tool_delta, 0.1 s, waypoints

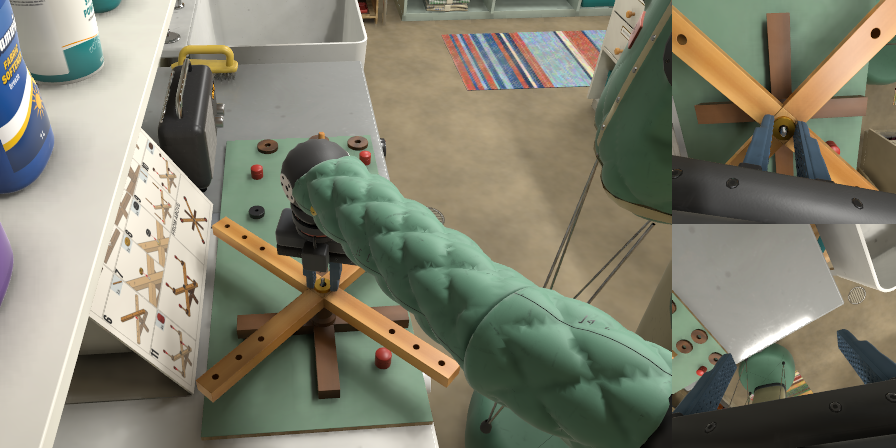R -5 499 1389, 0 100 0, 24 0 97, 110. L -14 659 635, 2 99 13, 98 0 -18, 23. Camera 769, 0 66 75, 100 -1 0

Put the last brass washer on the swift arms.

R501500500500500500500 L500500500499499500515
